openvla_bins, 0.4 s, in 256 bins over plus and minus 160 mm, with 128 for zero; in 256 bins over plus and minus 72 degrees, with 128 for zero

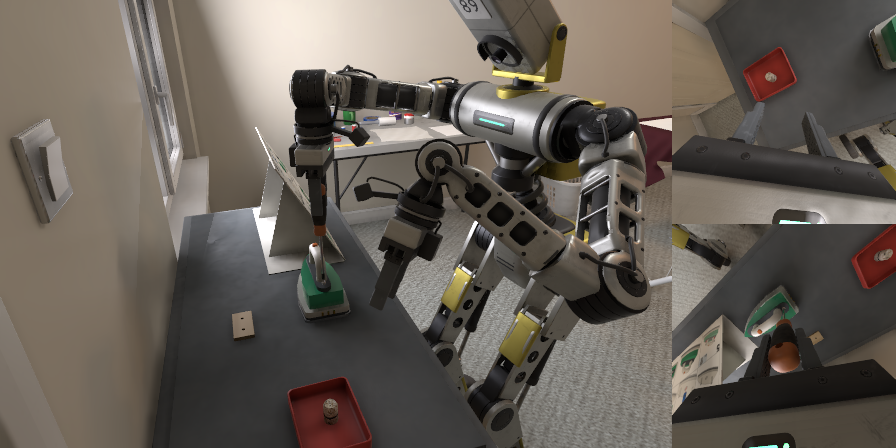R -31 -36 824, 5 90 43, -17 43 -89, 33. L 73 105 658, -33 92 24, 38 -10 92, 54. Base. Camera 574, -4 -90 -43

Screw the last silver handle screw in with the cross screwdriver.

129 130 129 128 128 128 1 128 128 128 128 128 128 125 128 128 128
